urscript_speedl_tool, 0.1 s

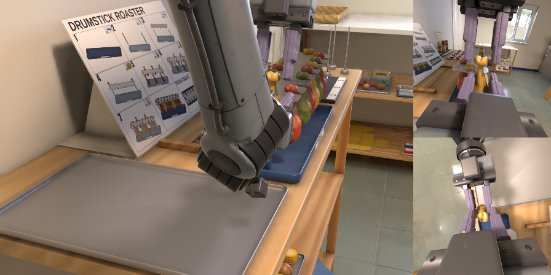R 105 180 751, -13 94 -32, -93 0 37, 32. L 109 227 750, 37 -6 93, 93 6 -37, 31. Base. Camera 397, 0 36 93, 100 0 0

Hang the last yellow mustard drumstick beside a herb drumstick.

speedl(in_tool([0.014, 0.007, 0.006, 0.00, 0.00, 0.00]), a=5) # right
rq_move(178) # right
speedl(in_tool([0.000, 0.000, 0.000, 0.00, 0.00, 0.00]), a=5) # left
rq_move(183) # left
set_base([0.000, 0.000, 0.00])
